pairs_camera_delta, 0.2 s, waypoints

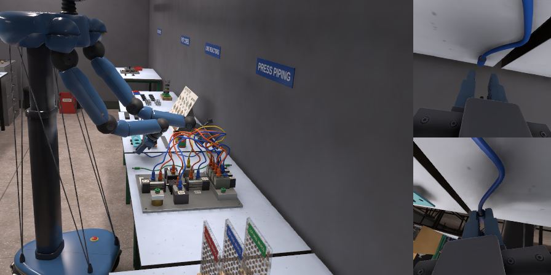R -379 73 2168, -64 62 46, 7 64 -76, 12. L 58 50 2303, 69 59 41, -28 -30 91, 24. Base. Camera 1559, 7 -95 -29

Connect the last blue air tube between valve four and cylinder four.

R: position x=-1 y=+0 z=+0 rotation rx=-0.1 ry=-0.1 rz=+0.0 grip=-12 | L: position x=+0 y=+1 z=+0 rotation rx=+0.0 ry=-0.1 rz=+0.1 | base forward=+0 left=+0 turn_left=+0.0
